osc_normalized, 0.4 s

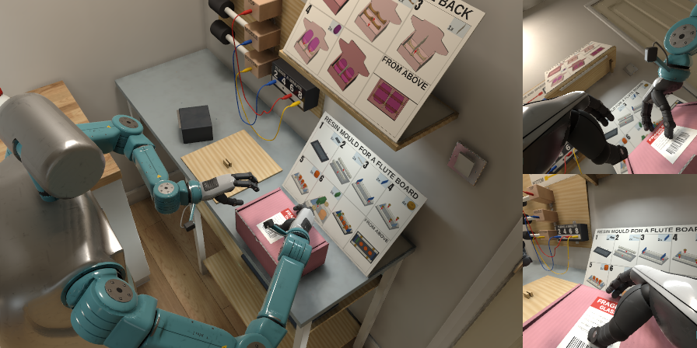R 603 -99 127, 3 71 -70, 99 9 13, 66, tips 15 3 123, 21 83 126, 4 84 126. L 516 -16 205, 72 -20 -67, -64 17 -74, 50, tips 15 -14 125, 21 -79 125, 4 -79 125. Base. Camera 75 -705 1204, 39 55 -74, 83 -56 2

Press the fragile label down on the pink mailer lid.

[-0.035, 0.000, 0.003, -0.008, 0.013, -0.021, -0.74, -0.002, -0.039, 0.001, 0.000, 0.047, -0.002, 0.000, 0.046, -0.002, 0.000, 0.000, 0.000, 0.000, 0.000, 0.000, -0.04, 0.000, 0.000, 0.000, 0.000, 0.000, 0.000, 0.000, 0.000, 0.000, 0.000, 0.000, 0.000]
